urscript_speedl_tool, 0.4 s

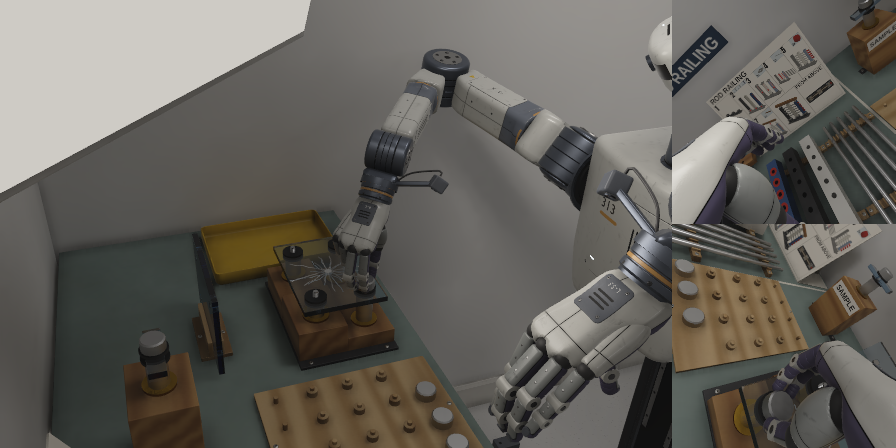R 55 672 971, -1 100 1, -48 1 -88, 26, tips 16 26 124, 24 66 125, 5 67 125, -10 42 56, -22 42 51. L 210 458 470, 0 100 0, 96 0 30, 96, tips 15 12 123, 21 -106 124, 4 -106 125, -13 -107 122, -28 -104 102. Base. Camera 1596, 0 50 87, 100 0 0

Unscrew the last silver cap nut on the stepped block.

speedl(in_tool([0.002, -0.001, -0.001, 0.01, 0.00, -1.63]), a=5) # right
rq_move(226) # right
set_thumb([-0.002, 0.000, -0.001]) # right
set_index([0.000, 0.000, 0.000]) # right
set_middle([0.000, 0.000, 0.000]) # right
set_ring([0.000, 0.000, 0.000]) # right
set_little([0.000, 0.000, 0.000]) # right
speedl(in_tool([0.000, 0.000, 0.000, 0.00, 0.00, 0.00]), a=5) # left
rq_move(0) # left
set_thumb([0.000, 0.000, 0.000]) # left
set_index([0.000, 0.000, 0.000]) # left
set_middle([0.000, 0.000, 0.000]) # left
set_ring([0.000, 0.000, 0.000]) # left
set_little([0.000, 0.000, 0.000]) # left
set_base([0.000, 0.000, 0.000])
